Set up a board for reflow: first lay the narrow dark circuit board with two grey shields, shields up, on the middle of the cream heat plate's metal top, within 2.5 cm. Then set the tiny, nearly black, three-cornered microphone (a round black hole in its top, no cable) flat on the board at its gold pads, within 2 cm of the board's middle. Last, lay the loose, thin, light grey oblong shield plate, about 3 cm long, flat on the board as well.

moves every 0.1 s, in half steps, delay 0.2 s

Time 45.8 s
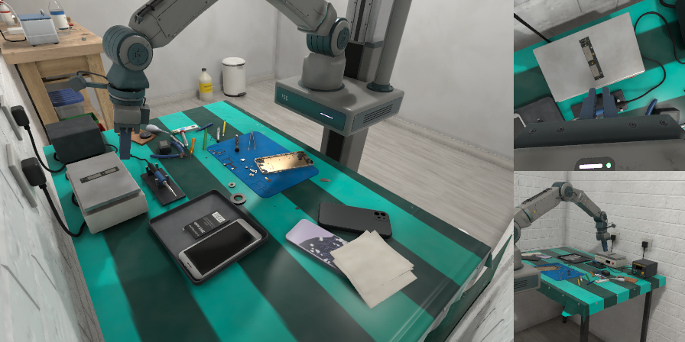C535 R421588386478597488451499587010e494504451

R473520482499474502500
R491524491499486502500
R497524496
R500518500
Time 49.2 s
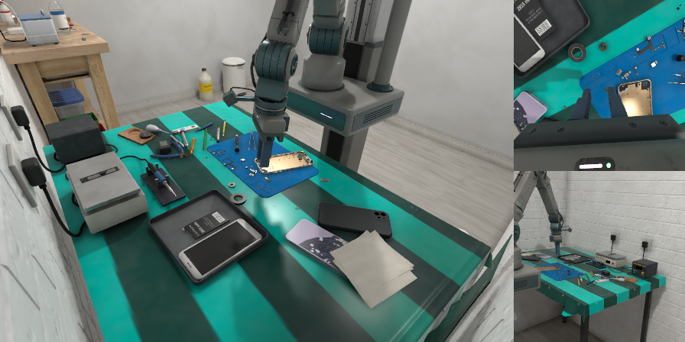C535 R514596399492600499484500599028e539470451

R611512516501516494500
R611514516501516494500
R604524513501516494500
R590534513499516493500
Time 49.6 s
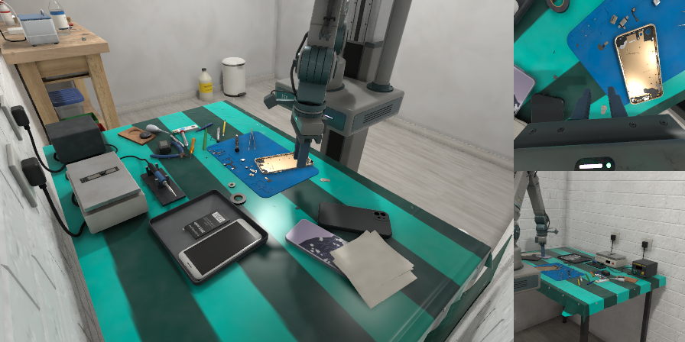C535 R534599402496600500494500600028e550468451

R561542509501514494500
R533540506500510496500
R513528502
hold
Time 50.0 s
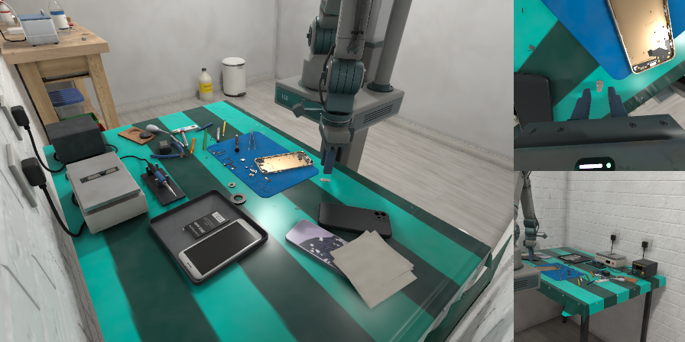C535 R548606404499600500504500600028e555471447

hold
hold
hold
R497516501500498500494
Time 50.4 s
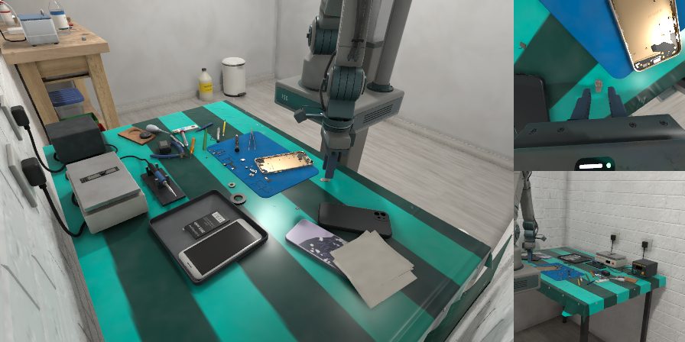C535 R548608404500600500504500600028e555472446

R495532502500496500500
R496536500
R500526500
R502512501
hold
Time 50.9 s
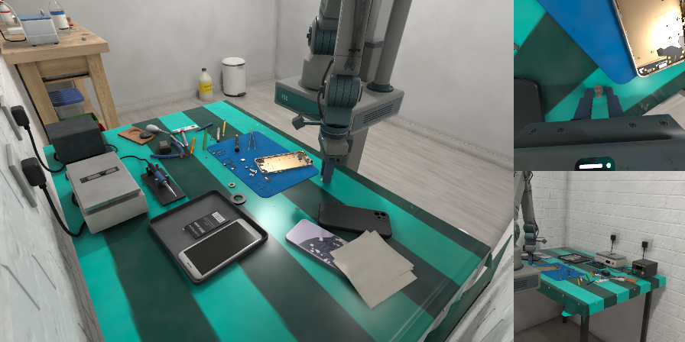C535 R547613404500600500502500600022e554475442

hold
R501508503500500500490
hold
hold
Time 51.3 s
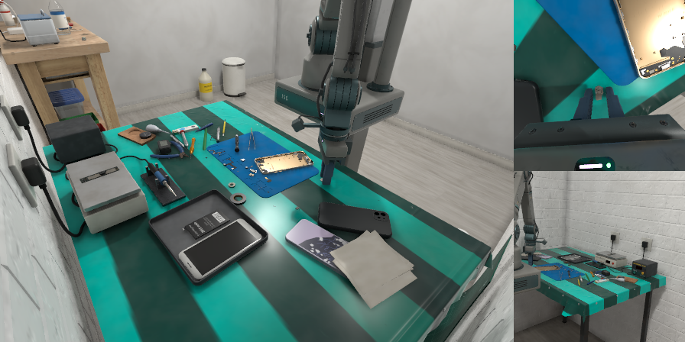C535 R547613404500600500502500600013e554475442

hold
R500500500
R500486500
R496460500500496500500
R487434500499490502500
R459432497499486502500
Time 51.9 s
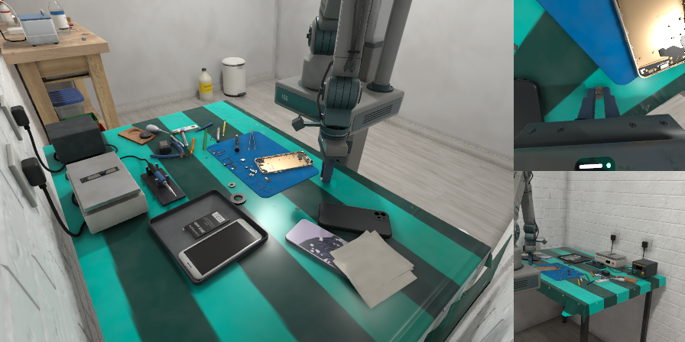C535 R547610404500600500502500600014e554473445

R421452491501484503500
R392474487501484503500
R382484484501482503500
R383486487499482502500
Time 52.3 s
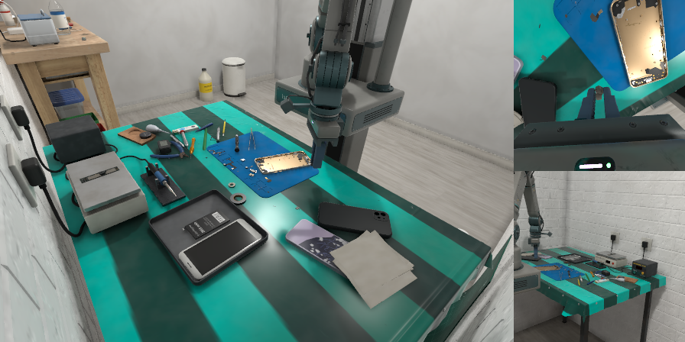C535 R533600402498600500491500600014e547469451

R383488487499482502500
R383488487501484503500
R382486484501484503500
R382486484498482504500
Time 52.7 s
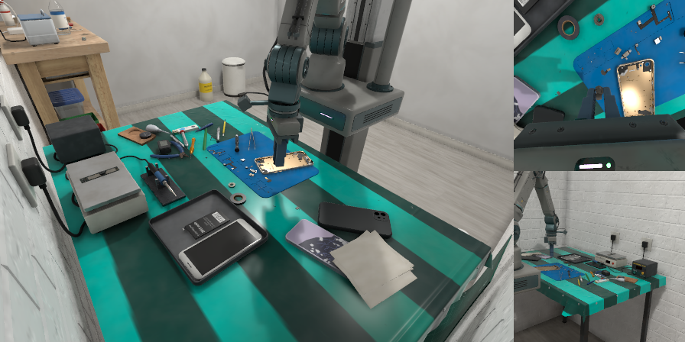C535 R509597399497600500478500598014e535471452

R383486487498482504500e433524508
R383488487499482502500e434528506
R383488487499484502500e437532504
R384488485498484504500e440536503
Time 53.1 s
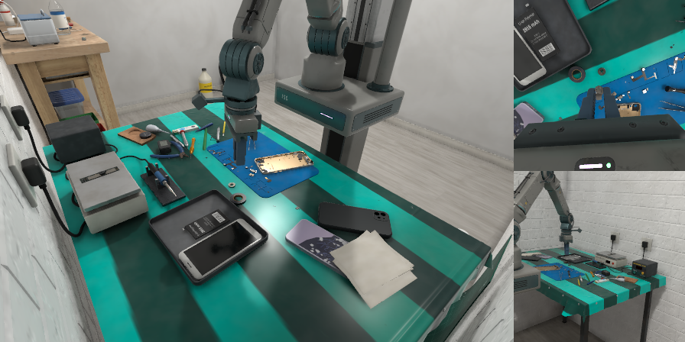C535 R485594395496600499466500594014e521476453

R384486485498482504500e442540504
R384486485499482502500
R384486485499482502500
R384486485498484504500
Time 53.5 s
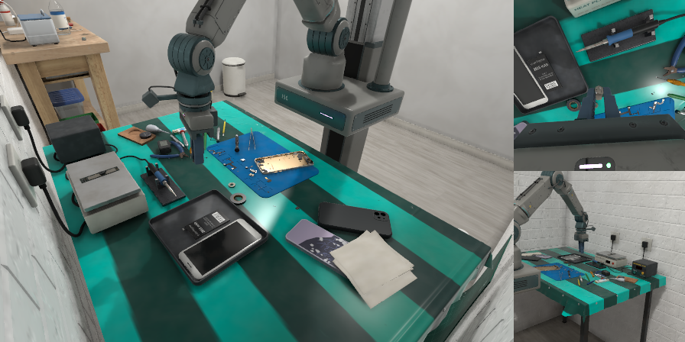C535 R459591392495600497454500589014e509485453

R384488485498484504500
R384490485498484504500
R384492485498482504500
R396496487498482504500
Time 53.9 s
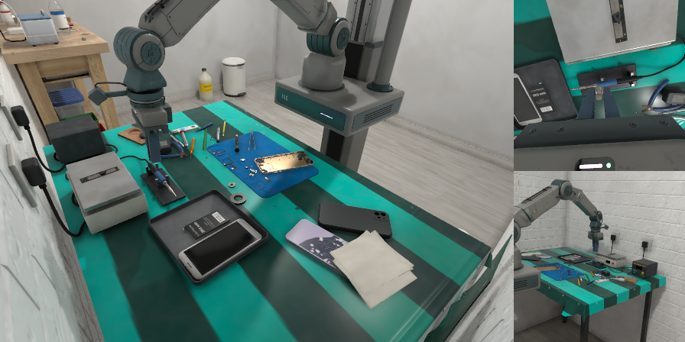C535 R435589388494600496443500582014e497499452

R418508489499486502500
R448518491499490502500
R476526494
R495524497
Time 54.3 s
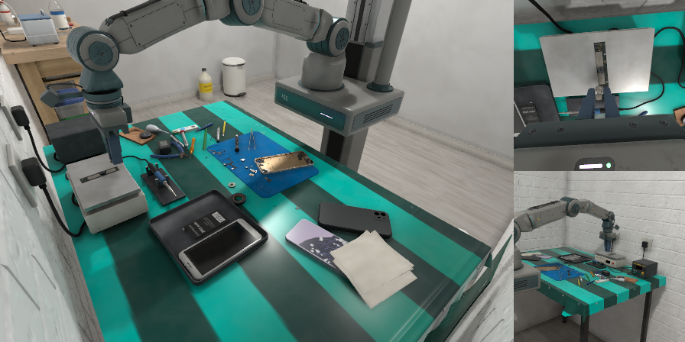C535 R421591386493600495436500577014e488521449

R500520500499498502500
R500512500
hold
R500500500498502499507
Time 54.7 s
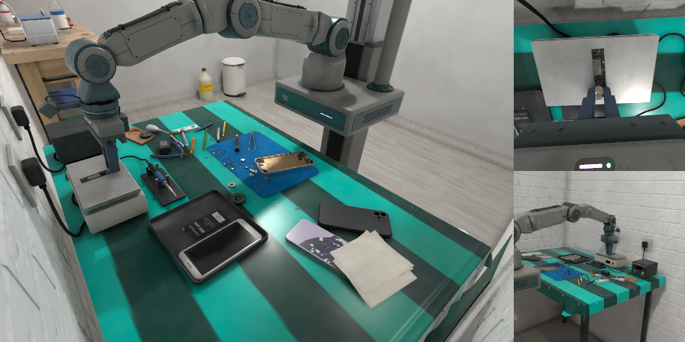C535 R420595386493600494435500576014e488523449

hold
R500500500500500500500
hold
hold
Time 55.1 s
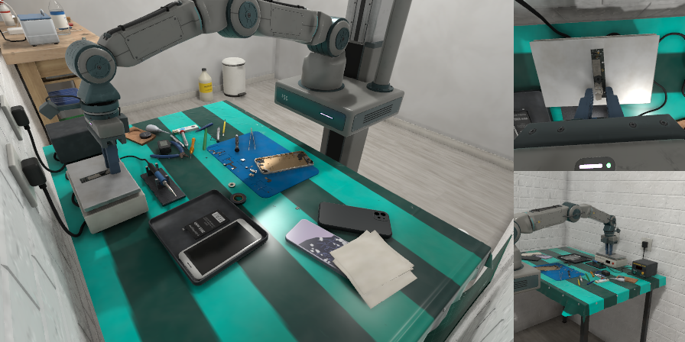C535 R420595386493600494436500576021e488523449

hold
R500482500
R502464501
R511442510
R525434522500500500540
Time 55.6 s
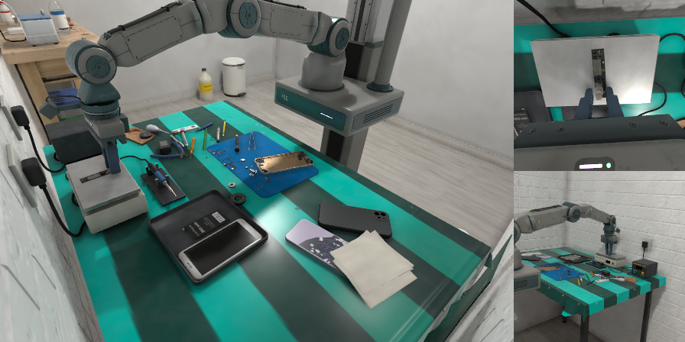C535 R420593386493600494435500576021e488521450

R539428533500500500540
R549436541500500500540
R544452536500500500530
R533466528
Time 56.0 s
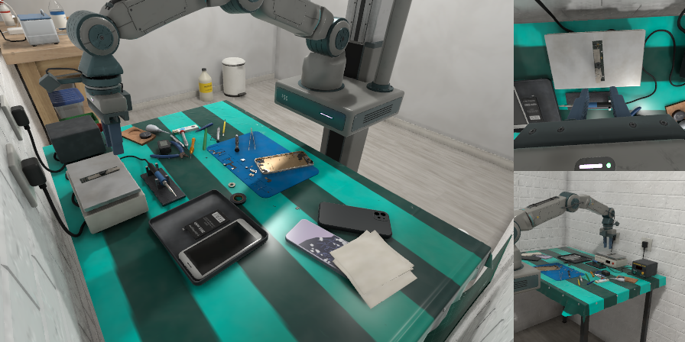C535 R426580391493600494435500576061e493500456

R518482514
R506494505
hold
hold
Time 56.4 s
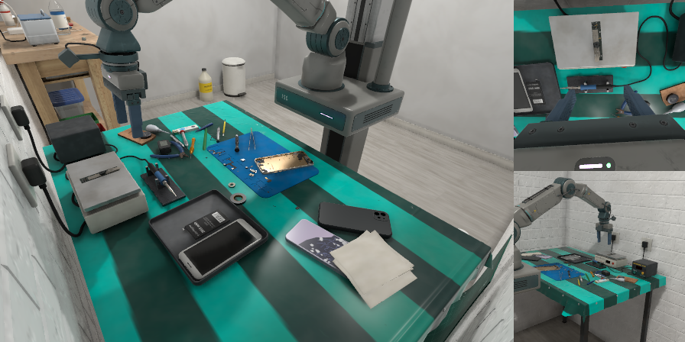C535 R431574396492600494435500576080e497492459

hold
hold
hold
hold
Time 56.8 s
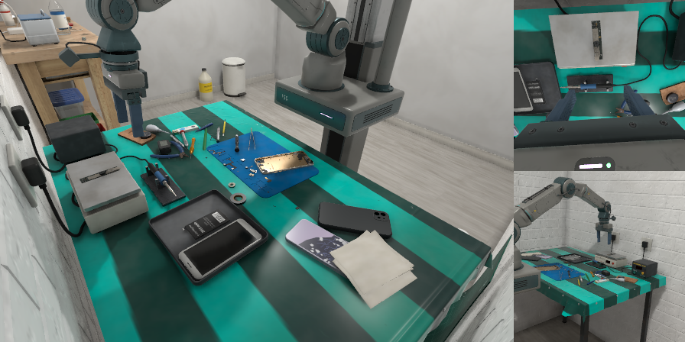C535 R431574396492600494435500576080e496492459

hold
hold
hold
hold
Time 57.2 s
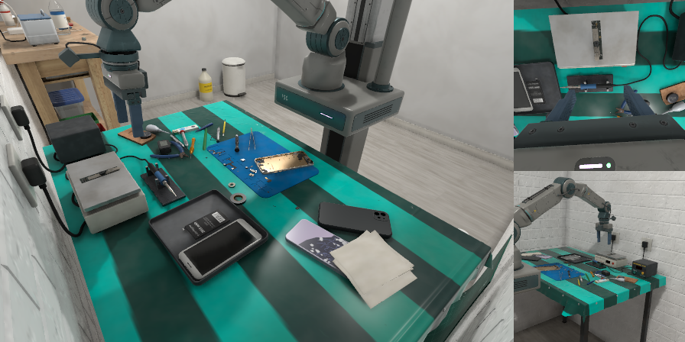C535 R431574396493600494435500576080e496492459

hold
hold
hold
hold
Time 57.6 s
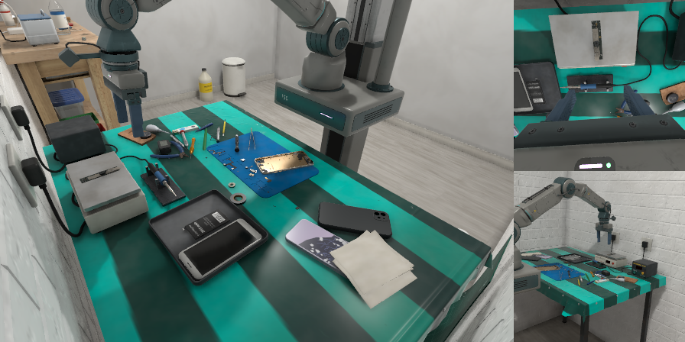C535 R431574396493600494435500576080e496492459

done
